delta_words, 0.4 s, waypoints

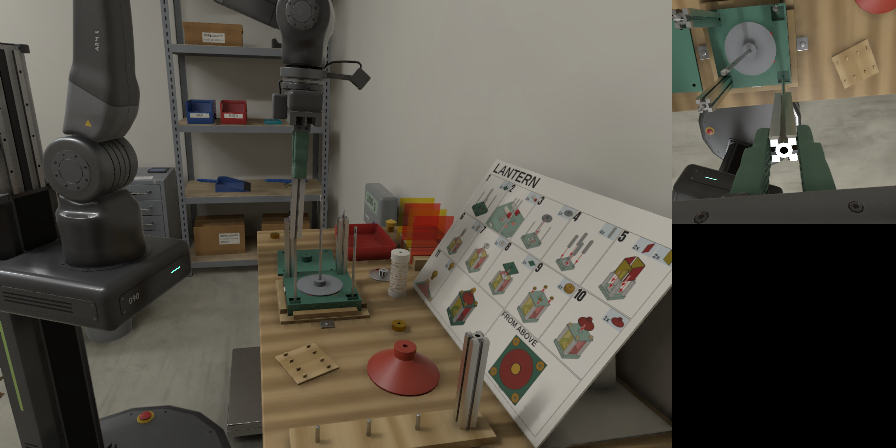R -55 140 676, -5 100 -1, 18 0 -98, 20. Base. Camera 406, 1 32 95, 100 -3 0

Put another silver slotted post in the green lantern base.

R left 7 down 75 near 1 tipright 3 close 9 B500500500
